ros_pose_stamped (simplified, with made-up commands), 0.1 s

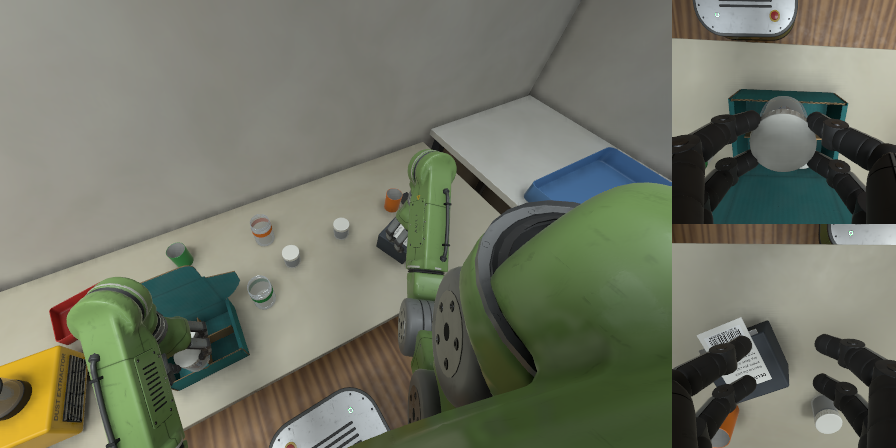R 387 -419 191, 0 0 -100, 0 100 0, 49, tips 19 -33 147, 18 33 147, -18 33 147, -18 -32 147. L 370 171 206, 0 0 -100, 1 100 0, 35, tips 18 25 147, 18 -26 146, -18 -28 146, -18 28 146. Base. Camera 95 -34 859, 52 -29 -81, -48 -88 0
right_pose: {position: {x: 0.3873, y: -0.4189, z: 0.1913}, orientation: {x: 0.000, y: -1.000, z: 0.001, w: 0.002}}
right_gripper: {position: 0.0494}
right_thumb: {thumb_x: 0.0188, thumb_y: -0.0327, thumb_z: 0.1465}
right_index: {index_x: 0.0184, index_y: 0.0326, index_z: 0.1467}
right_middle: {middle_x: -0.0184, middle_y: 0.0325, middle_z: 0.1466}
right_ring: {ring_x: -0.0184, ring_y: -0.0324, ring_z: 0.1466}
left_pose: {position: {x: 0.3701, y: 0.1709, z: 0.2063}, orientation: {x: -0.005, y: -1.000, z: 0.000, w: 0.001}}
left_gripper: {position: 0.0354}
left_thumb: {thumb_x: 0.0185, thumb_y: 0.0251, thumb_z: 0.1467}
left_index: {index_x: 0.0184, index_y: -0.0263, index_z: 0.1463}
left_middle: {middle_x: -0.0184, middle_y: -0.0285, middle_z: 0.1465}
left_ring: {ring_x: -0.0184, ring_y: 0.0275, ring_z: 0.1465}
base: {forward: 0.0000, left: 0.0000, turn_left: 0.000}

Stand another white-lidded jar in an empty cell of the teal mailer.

right_pose: {position: {x: 0.3873, y: -0.4200, z: 0.1908}, orientation: {x: 0.000, y: -1.000, z: 0.001, w: 0.002}}
right_gripper: {position: 0.0491}
right_thumb: {thumb_x: 0.0188, thumb_y: -0.0326, thumb_z: 0.1468}
right_index: {index_x: 0.0184, index_y: 0.0325, index_z: 0.1467}
right_middle: {middle_x: -0.0184, middle_y: 0.0328, middle_z: 0.1466}
right_ring: {ring_x: -0.0184, ring_y: -0.0319, ring_z: 0.1466}
left_pose: {position: {x: 0.3745, y: 0.1684, z: 0.2045}, orientation: {x: -0.005, y: -1.000, z: -0.001, w: 0.000}}
left_gripper: {position: 0.0203}
left_thumb: {thumb_x: 0.0185, thumb_y: 0.0133, thumb_z: 0.1433}
left_index: {index_x: 0.0189, index_y: -0.0099, index_z: 0.1415}
left_middle: {middle_x: -0.0179, middle_y: -0.0103, middle_z: 0.1412}
left_ring: {ring_x: -0.0174, ring_y: 0.0105, ring_z: 0.1422}
base: {forward: 0.0000, left: -0.0002, turn_left: 0.000}
